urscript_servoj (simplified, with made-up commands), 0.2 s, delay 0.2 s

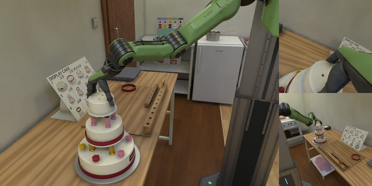R joints 29 43 67 -93 78, 490 -605 306, 3 -2 -100, -14 -99 1, 96, tips 14 -11 123, 21 102 125, 4 99 126, -13 97 121. Torso joints 929. Base. Camera 1059 -153 676, -81 -40 -44, -43 90 -3
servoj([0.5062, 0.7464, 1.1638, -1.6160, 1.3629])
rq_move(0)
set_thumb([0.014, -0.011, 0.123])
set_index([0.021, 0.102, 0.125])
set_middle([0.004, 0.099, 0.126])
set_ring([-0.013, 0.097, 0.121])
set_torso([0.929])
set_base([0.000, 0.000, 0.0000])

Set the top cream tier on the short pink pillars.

servoj([0.5040, 0.7400, 1.1368, -1.5872, 1.3689])
rq_move(36)
set_thumb([0.016, 0.035, 0.126])
set_index([0.018, 0.079, 0.129])
set_middle([0.004, 0.085, 0.125])
set_base([0.000, 0.000, -0.0001])
